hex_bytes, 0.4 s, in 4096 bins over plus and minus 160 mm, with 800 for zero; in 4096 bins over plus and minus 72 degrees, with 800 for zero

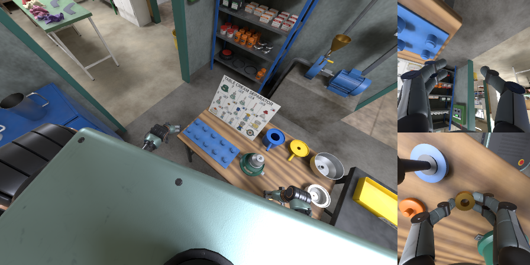R 430 880 18, -2 100 1, -98 -2 21, 29, tips 0 -23 144, 12 24 146, -12 23 146. L -176 767 433, 7 80 60, -99 0 12, 63, tips 0 41 146, 12 -39 147, -12 -39 147. Base. Camera 903, 0 89 45, 100 0 0

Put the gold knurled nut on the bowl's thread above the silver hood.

6459584AE7FB80B629E418008008008008008008008008008008008008008008007F7800800800800800800800800800800800800
